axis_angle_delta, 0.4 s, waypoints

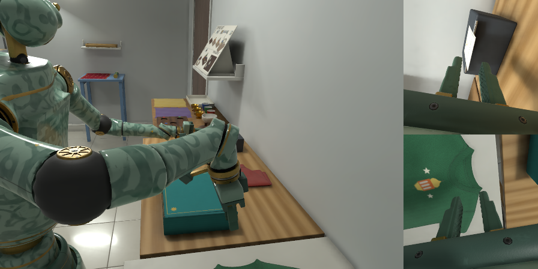R 597 -265 159, 20 -1 -98, 0 100 -1, 26. L 680 466 79, 99 3 -11, -11 2 -99, 26. Base. Camera 424 -746 572, 18 91 -37, 98 -17 4

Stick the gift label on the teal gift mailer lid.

left position: 2.3 0.5 -0.2; rotation: 0.31 0.89 0.34 0.1
base: 0.0 0.0 0.0
